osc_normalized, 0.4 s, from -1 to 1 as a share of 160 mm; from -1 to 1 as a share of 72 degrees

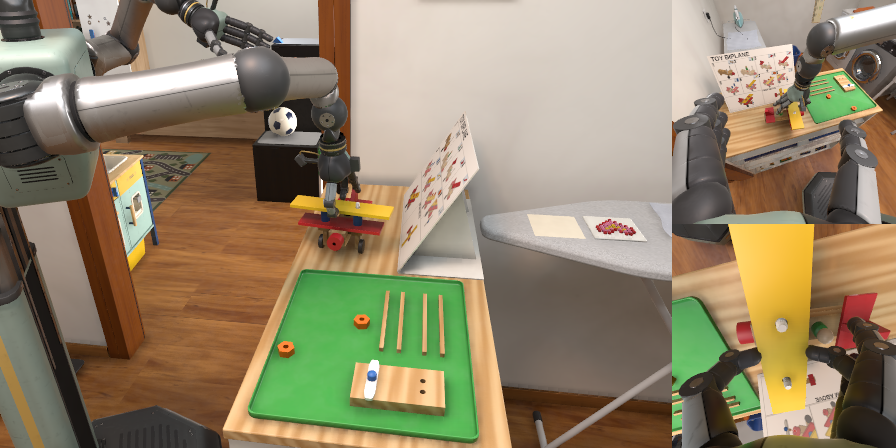R 625 -30 119, 11 8 -99, 56 82 13, 46, tips 0 -33 130, 23 77 145, 0 31 131, -23 85 142. L 468 185 446, 63 -61 -48, -72 -70 -6, 126, tips 0 76 145, 23 -74 147, 0 -74 147, -23 -74 147. Base. Camera 289 -1082 659, 26 84 -47, 95 -30 -1

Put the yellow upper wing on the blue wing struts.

[-0.001, -0.008, -0.022, 0.000, 0.000, 0.000, 0.51, 0.000, 0.000, 0.000, 0.000, 0.000, 0.000, 0.000, 0.000, 0.000, 0.000, 0.000, 0.000, 0.000, 0.000, 0.000, 0.000, 0.000, 0.000, -1.00, 0.000, 0.000, 0.000, 0.000, 0.000, 0.000, 0.000, 0.000, 0.000, 0.000, 0.000, 0.000, 0.000, 0.000, 0.000]
